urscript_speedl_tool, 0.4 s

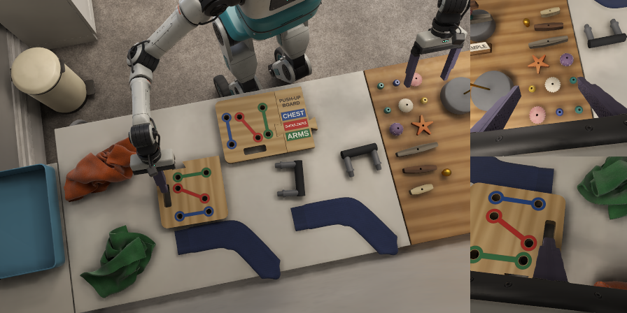R -244 1226 104, 8 86 -50, -99 0 -16, 0. L 615 1122 449, 10 84 -53, -98 -1 -20, 114. Base. Camera 1282, 0 99 17, 100 0 0

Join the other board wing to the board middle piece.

speedl(in_tool([-0.002, 0.000, 0.075, 0.00, 0.00, 0.00]), a=5) # right
rq_move(255) # right
speedl(in_tool([0.000, 0.000, 0.000, 0.00, 0.00, 0.00]), a=5) # left
rq_move(29) # left
set_base([0.000, 0.000, 0.000])
